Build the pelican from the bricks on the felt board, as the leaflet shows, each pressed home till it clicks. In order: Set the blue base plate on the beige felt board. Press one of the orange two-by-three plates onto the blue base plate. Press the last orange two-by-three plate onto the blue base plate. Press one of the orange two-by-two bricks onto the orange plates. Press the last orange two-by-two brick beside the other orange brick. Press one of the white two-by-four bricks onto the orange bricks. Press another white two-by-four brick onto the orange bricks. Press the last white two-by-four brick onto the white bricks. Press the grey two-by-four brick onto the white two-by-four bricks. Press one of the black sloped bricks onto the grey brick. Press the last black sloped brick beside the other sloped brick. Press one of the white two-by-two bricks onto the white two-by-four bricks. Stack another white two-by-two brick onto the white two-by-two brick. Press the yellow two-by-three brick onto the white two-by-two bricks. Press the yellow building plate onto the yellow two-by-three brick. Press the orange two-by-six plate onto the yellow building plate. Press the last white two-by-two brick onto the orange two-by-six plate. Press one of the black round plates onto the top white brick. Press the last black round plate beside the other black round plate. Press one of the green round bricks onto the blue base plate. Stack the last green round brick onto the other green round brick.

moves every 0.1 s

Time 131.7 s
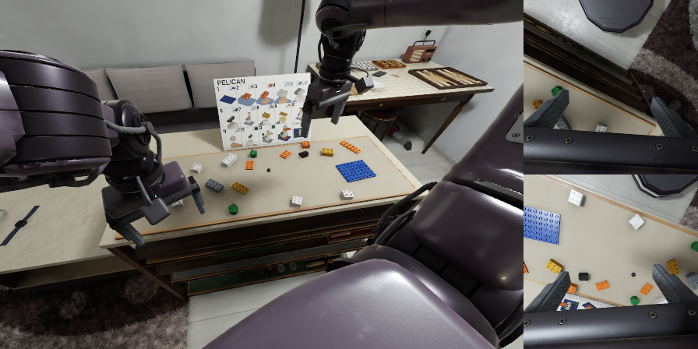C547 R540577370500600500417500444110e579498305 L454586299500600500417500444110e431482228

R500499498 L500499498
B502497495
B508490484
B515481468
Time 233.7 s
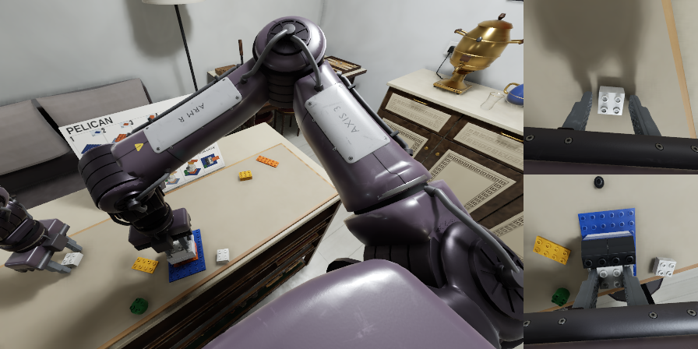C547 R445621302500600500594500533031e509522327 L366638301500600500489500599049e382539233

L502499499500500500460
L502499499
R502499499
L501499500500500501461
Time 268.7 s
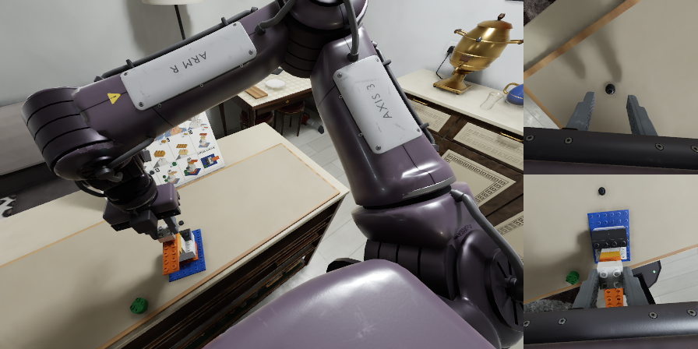C547 R445600302500600500595500532031e515509323 L355632253500600500504500600043e378540186

hold
hold
R502500500
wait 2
R502500499
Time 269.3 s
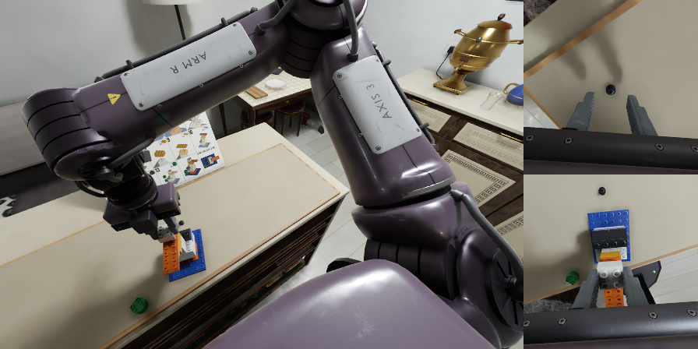C547 R445600302500600500595500532031e515509323 L355632253500600500504500600043e378540186

hold
hold
R503502499
R504504499
R503505499
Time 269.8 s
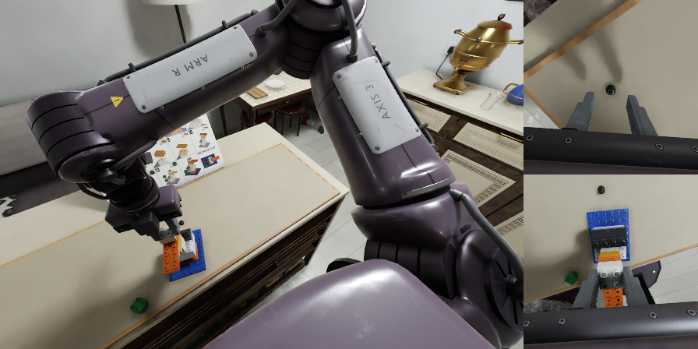C547 R446601302500600500595500532031e515510323 L355632253500600500504500600043e378540186

R502504500
R500502500
R498501501
R500501501
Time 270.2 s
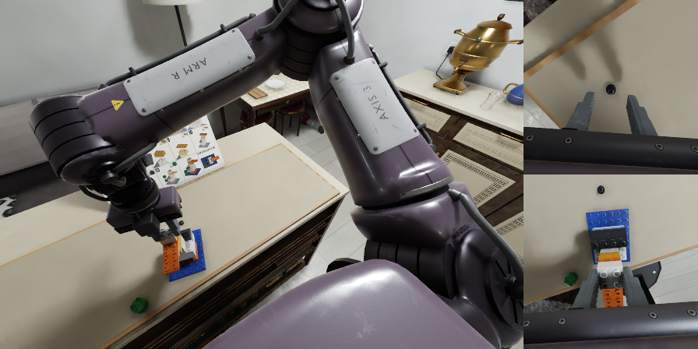C547 R445602302500600500595500532031e514510323 L355632253500600500504500600043e378540186

R504501500
R503501498
R501500497
R500500498
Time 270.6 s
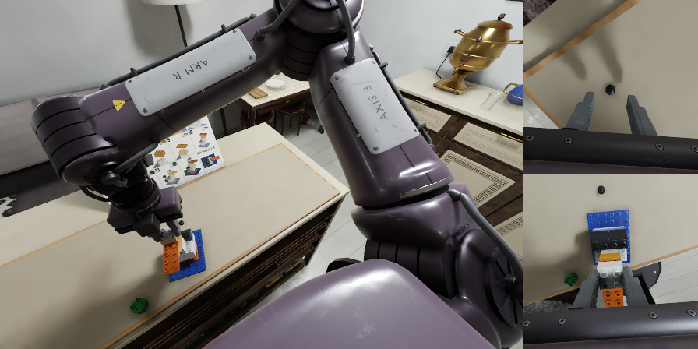C547 R445602302500600500595500532031e514510323 L355632253500600500504500600043e378540186

R501501500
R502505501
R502509501
hold
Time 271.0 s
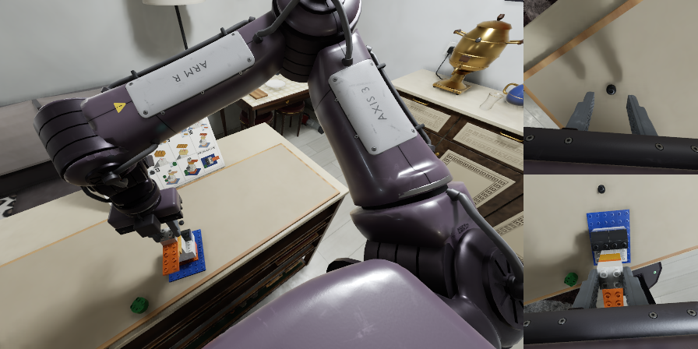C547 R445603302500600500595500532031e514511324 L355632253500600500504500600043e378540186

hold
R502503500
R502500500
hold
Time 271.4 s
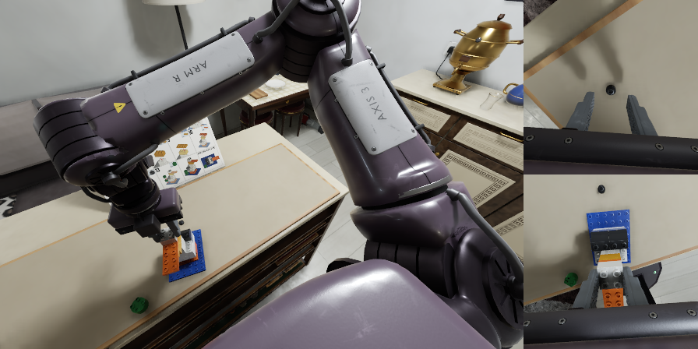C547 R445603302500600500595500532031e514511324 L355632253500600500504500600043e378540186

hold
hold
hold
R502500500500500500513
hold
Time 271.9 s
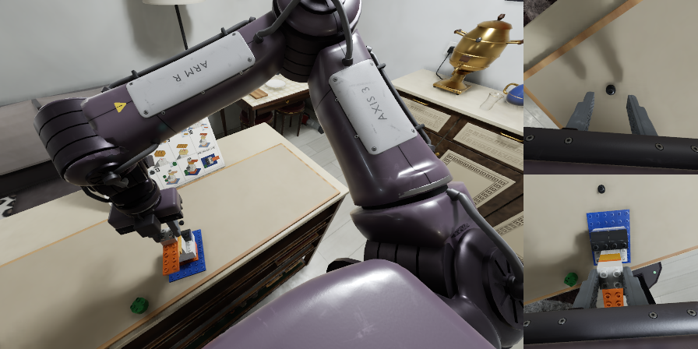C547 R445603302500600500595500532031e514511324 L355632253500600500504500600043e378540186

hold
hold
hold
hold
R501492500
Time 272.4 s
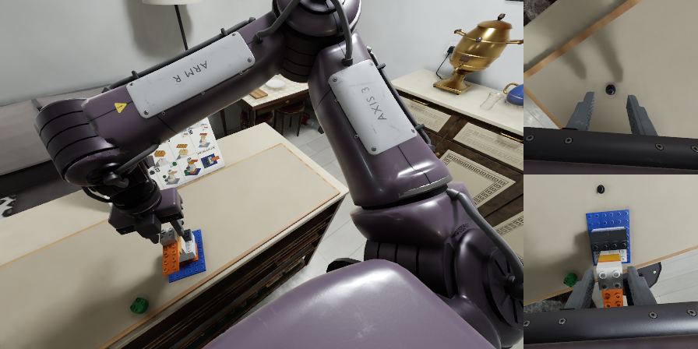C547 R445603302500600500595500532044e514511324 L355632253500600500504500600043e378540186

R500479502
R496479513500498501500
R489491531500494500500
R483506544500492500500e487503495
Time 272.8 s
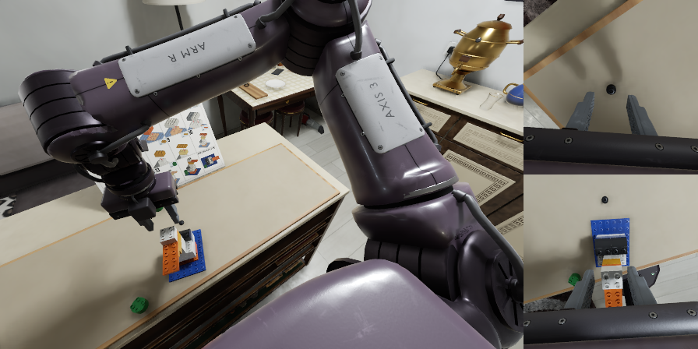C547 R442597309500600500593500536044e515508323 L355632253500600500504500600043e377540186

R481518547500492500500
R484529543501493500500
R487538535501494501500
R492546523500496501500
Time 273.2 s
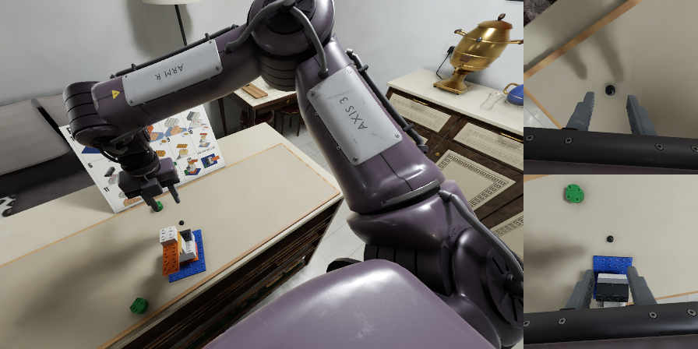C547 R435608327500600500589500546044e508515322 L355632253500600500504500600043e378540186

R497552510
R500549502
R501540500
R502526499
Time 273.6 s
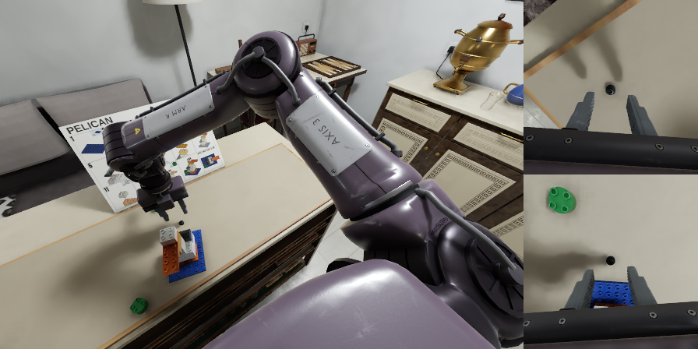C547 R434629330500600499588500547044e503527325 L355632253500600500504500600043e378540186

R502511498
R502501499
hold
hold
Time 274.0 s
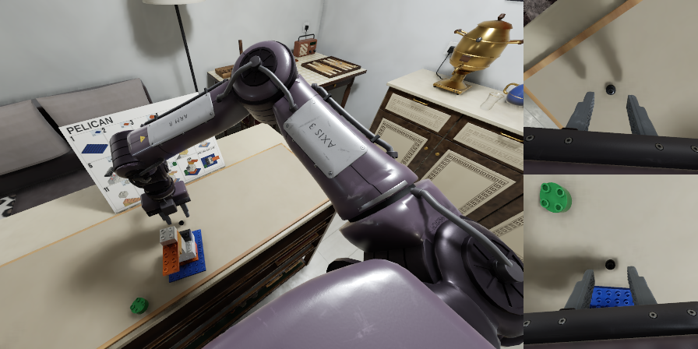C547 R434632330500600500588500547044e502528326 L355632253500600500504500600043e378540186

R501506500501500500483
R501514500
R501515499e493509498
R501512500e495506498
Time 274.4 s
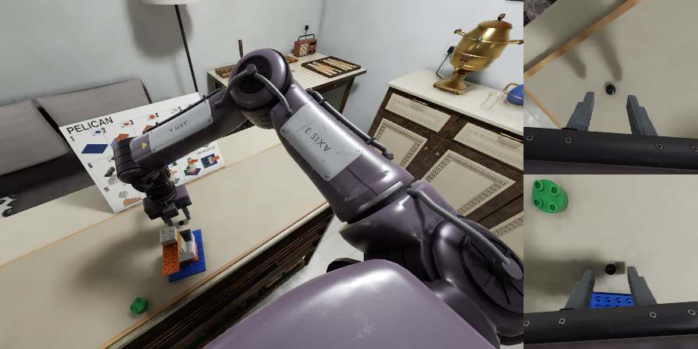C547 R434637330500600500588500547044e501531326 L355632253500600500504500600043e378540186

R502506500
hold
hold
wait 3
R501500500500500500473
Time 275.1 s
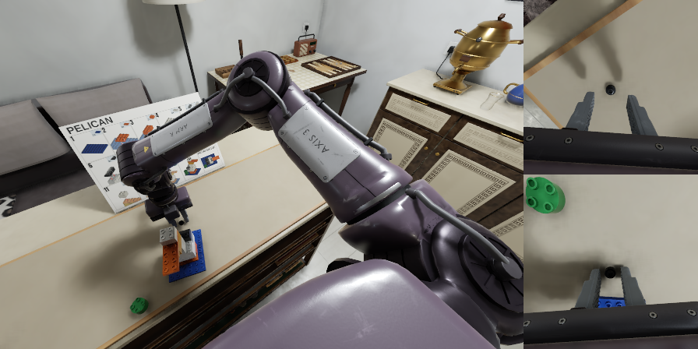C547 R434638330500600500588500547027e500531325 L355632253500600500504500600043e378540186

hold
hold
R502499499
hold
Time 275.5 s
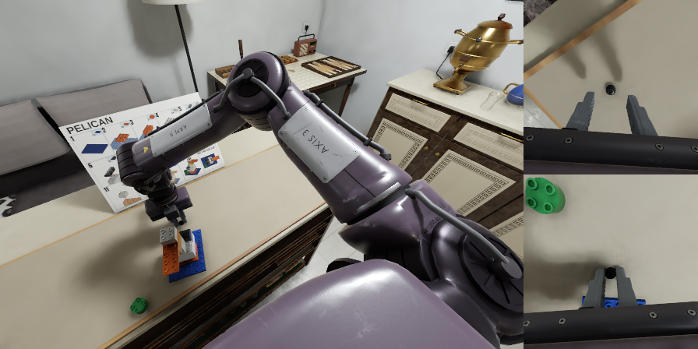C547 R434639330500600500588500547014e500531325 L355632253500600500504500600043e378540186

hold
hold
hold
R501492500
R501480500
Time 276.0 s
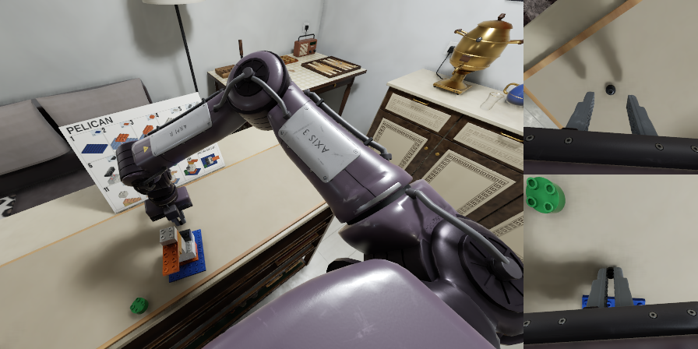C547 R434637330500600500588500547008e501531325 L355632253500600500504500600043e378540186

R502466499
R502455499
R503449496
R504447491499501500500
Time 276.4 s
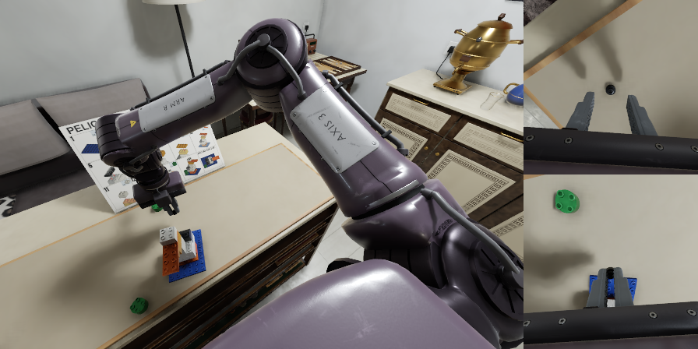C547 R434619330500600501588500547008e505521324 L355632253500600500504500600043e378540186

R508451482499503500500e511473491
R511458471500504500500
R514465463500506500500
R516469458500507499500
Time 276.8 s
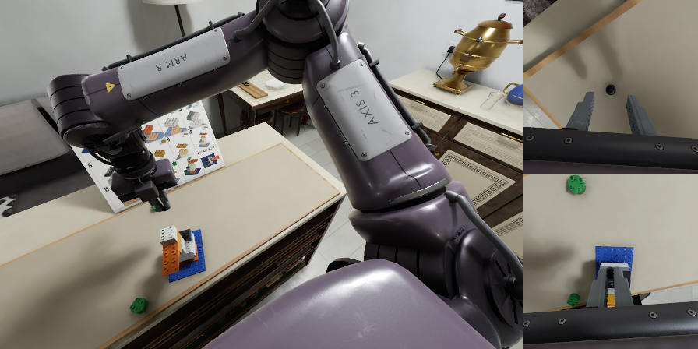C547 R438600318499600500591500541008e512510321 L355632253500600500504500600043e378540186

R517475457499507499500
R516482457499506500500e507486492
R513493467500505500500e504486491
R508506481e498497497
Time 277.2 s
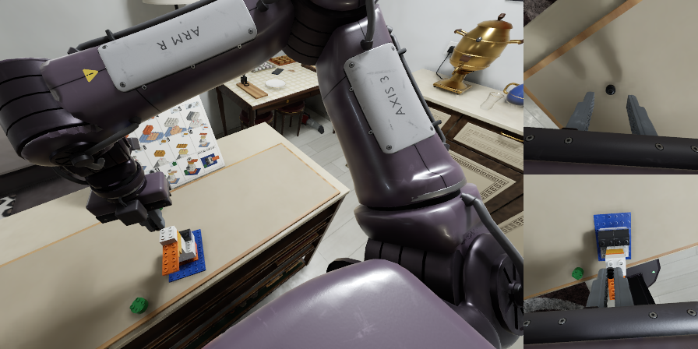C547 R444592301500600501595500533008e515503319 L355632253500600500504500600043e378540186

R503511493499501500500e495505502
R501507499
hold
hold
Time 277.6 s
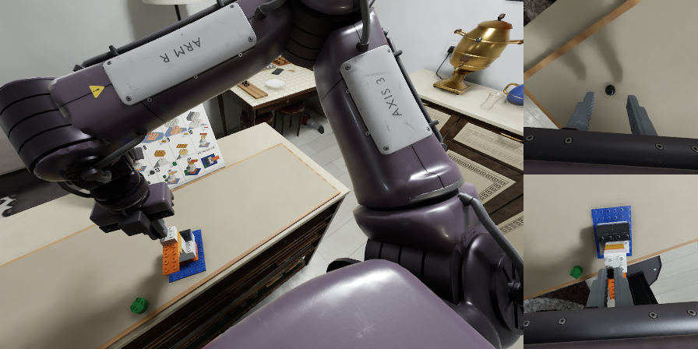C547 R444596299500600500595500532008e515505319 L355632253500600500504500600043e378540186

hold
hold
R502502499 L501506500500500500484
R503504499 L501513500e498506504
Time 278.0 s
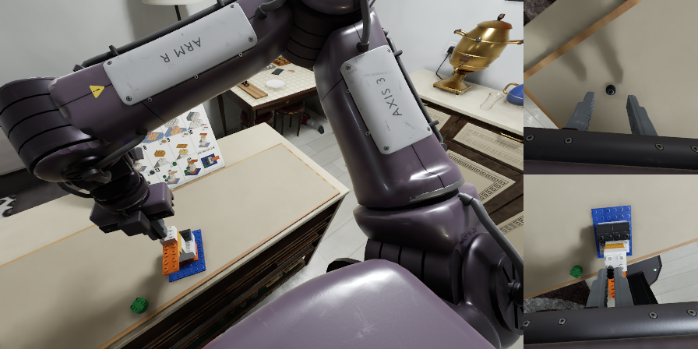C547 R444596299500600500595500532008e515505319 L355633253500600500504500600043e378540187

R503505500 L502515499e498508504
R501504500 L502512499
R499502500 L502506500
R498500500
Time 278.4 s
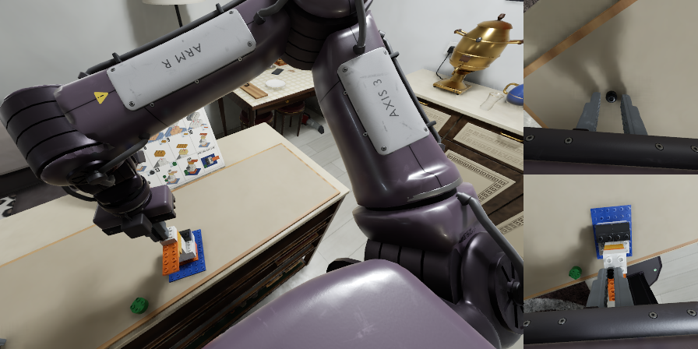C547 R444598299500600500595500532008e514506320 L356639253500600500504500600027e377542187

R501500500
R504500500
R503500499
R501499497
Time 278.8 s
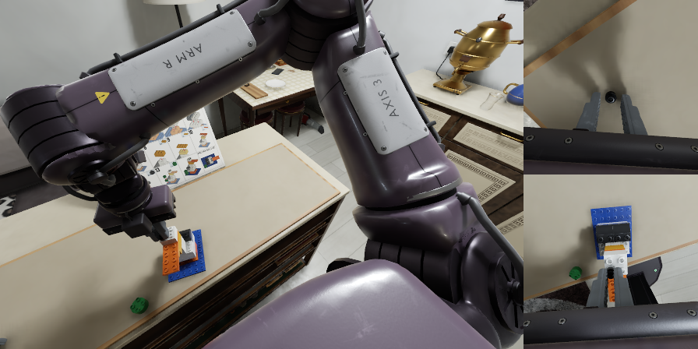C547 R444598299500600500595500532008e514506320 L356639253500600500504500600027e377542187

R500499498
R501500501
R502504502
R503507501
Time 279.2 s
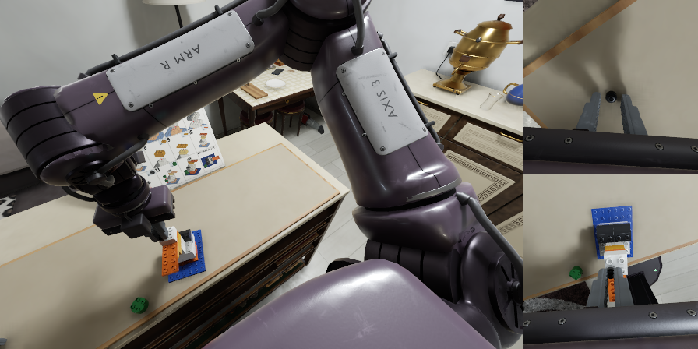C547 R444598299500600500595500532008e514506320 L356639253500600500504500600027e377542187

R503506501
hold
R503502500
R503500500
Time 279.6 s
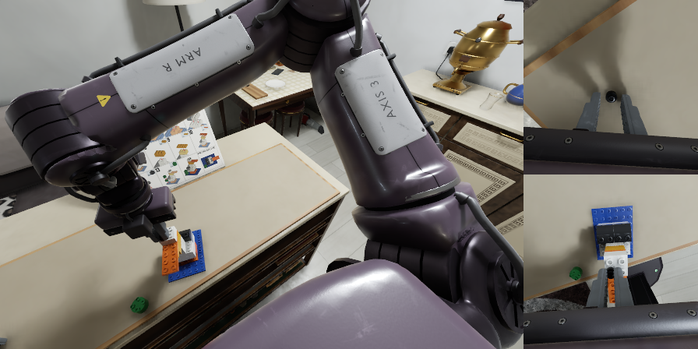C547 R444599299499600500595501532008e514506321 L356639253500600500504500600027e377542188

R502499500
hold
R502499499
hold
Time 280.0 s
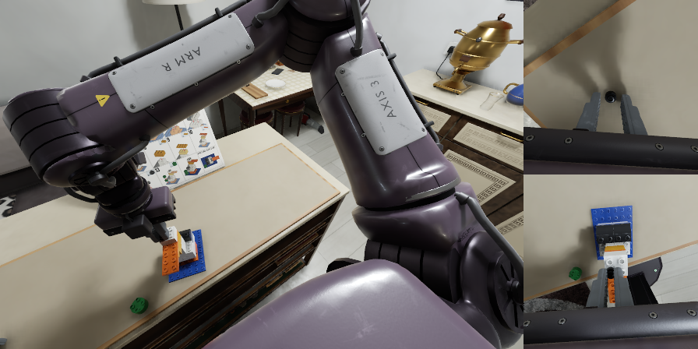C547 R444599299500600500595500532008e514506320 L356639253500600500504500600027e377542187

hold
hold
R502499500500500500540 L501499499500500500473
R502499500500500500540
R501499500500500500540
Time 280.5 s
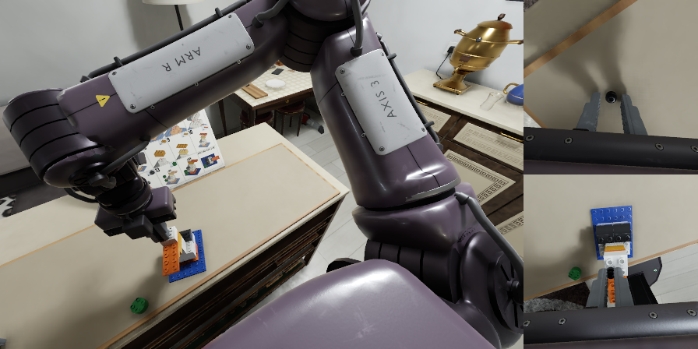C547 R444599299500600500595500532009e514506320 L356639253500600500504500600027e377542187

R501499499500500500540
R502499499500500500540
R502499500500500500530
hold
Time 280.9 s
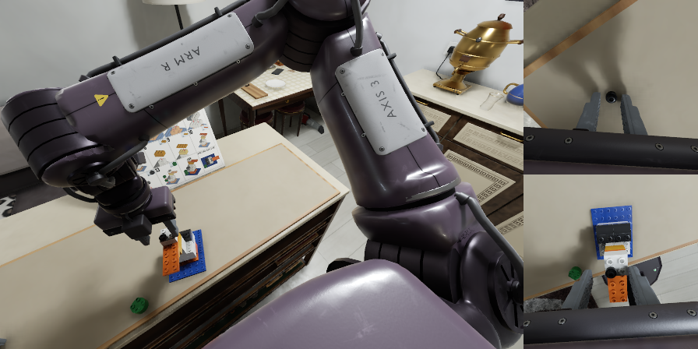C547 R444598299500600500595500532048e514506320 L356639253500600500504500600020e377542187

hold
hold
R501500499
R501500499
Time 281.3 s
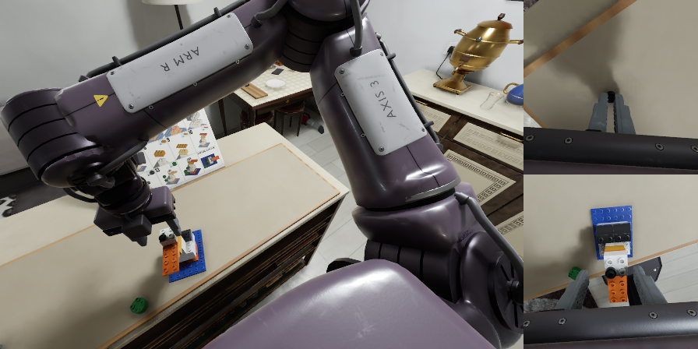C547 R444598299500600500595500532059e513506320 L355638253500600500504500600008e377542187

hold
R504493501 L502492500
R508482505 L504480501500499500500
R519483514 L515470507500498500500
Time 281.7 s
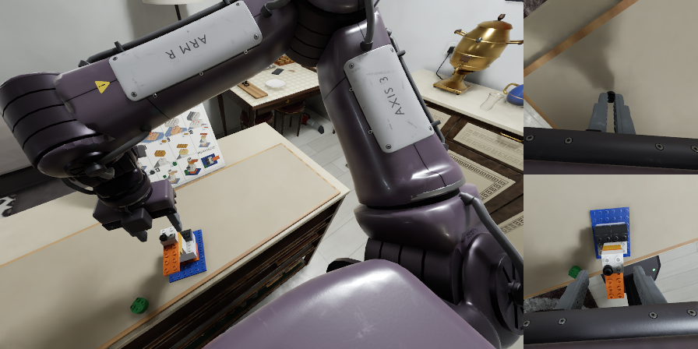C547 R446594301500600500595500532059e516505320 L357633253500600500503500600008e378542186

R536497528e535497513 L531468514500497500500
R547511538e543504518 L542470521500496500500
R550516540e545508517 L547474525499495500500
R549518539e543511514 L548478524499495500500
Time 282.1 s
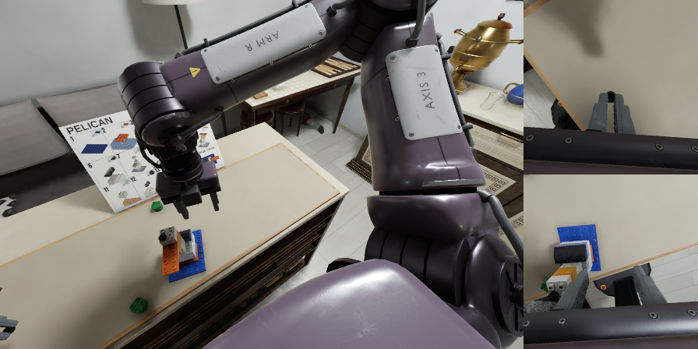C547 R463598315500600500595500532059e534506327 L372622261500600500497500600008e377538190

R547518538e543512511 L547479524500495500500e500480525
R547518537e542513508 L547479523501495499500e503475529
R548518537e542514505 L548478523500495499500e505472532
R549518538e541516503 L549478523500495500500e508471535
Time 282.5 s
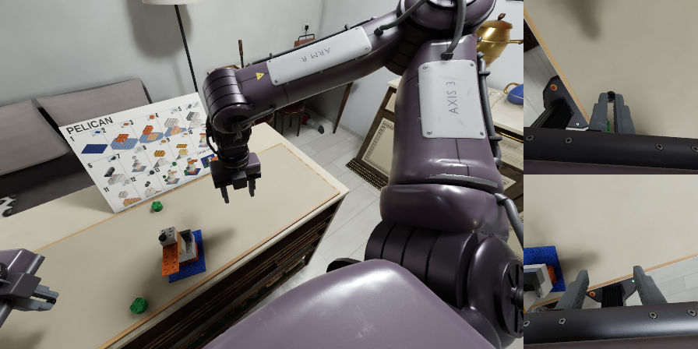C547 R486607333500600500595500532059e554511330 L395612273500600500489500599008e378527201

R548518538e539517500 L549479524500495500500e512470536
R542516534e533520500 L548479524500495499500e516470536
R533512526e526522501 L547478524500494499500e517476536
R521508516 L547478523500494499500e521475535
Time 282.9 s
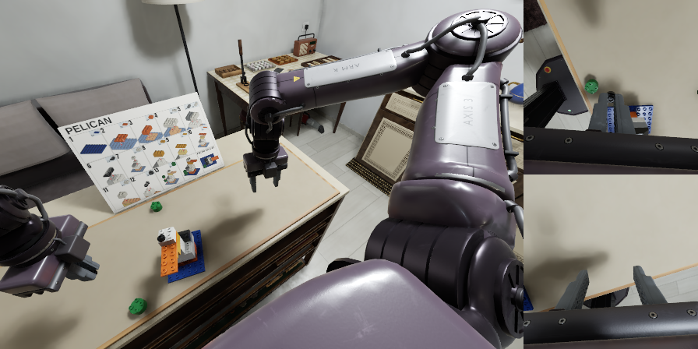C547 R502613347500600499595500532059e570520330 L415602283500600500480500598008e384515216

R509503506 L546479522500495499500e524475534
L545479522501495500500e524481534
L546479523501495500500e524487534
L546482523500495499500e526490534
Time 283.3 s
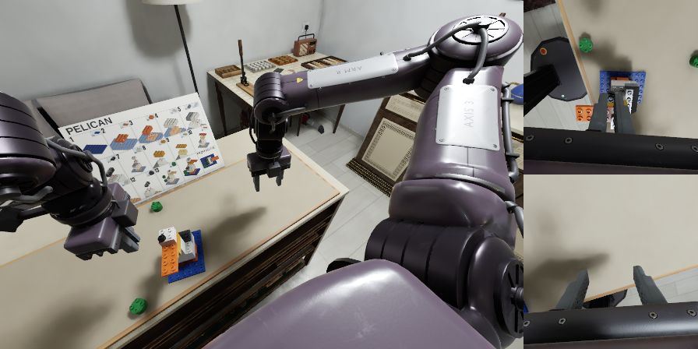C547 R503614348500600500595500532059e571521330 L436594294499600500473500596008e395506231

L544486522500495499500
L534496516500496500500
L519508508
L506512502
